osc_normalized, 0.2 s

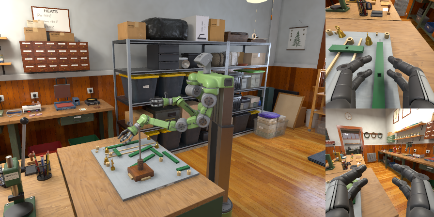R 475 -145 305, 100 0 0, 0 -100 -1, 60, tips 18 -38 147, 18 38 146, -18 38 147, -18 -38 147. L 747 87 61, 78 31 -54, 37 -93 0, 36, tips 18 26 147, 18 -26 147, -18 -26 147, -18 26 147. Base. Camera 709 1756 749, -17 -95 -25, -99 17 0

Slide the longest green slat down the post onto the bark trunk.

[0.000, 0.000, 0.000, 0.000, 0.000, 0.000, 0.06, 0.000, 0.000, 0.000, 0.000, 0.000, 0.000, 0.000, 0.000, 0.000, 0.000, 0.000, 0.000, 0.005, 0.003, -0.079, 0.000, 0.000, 0.000, 0.44, 0.000, 0.000, 0.000, 0.000, 0.000, 0.000, 0.000, 0.000, 0.000, 0.000, 0.000, 0.000, 0.000, 0.000, 0.000]
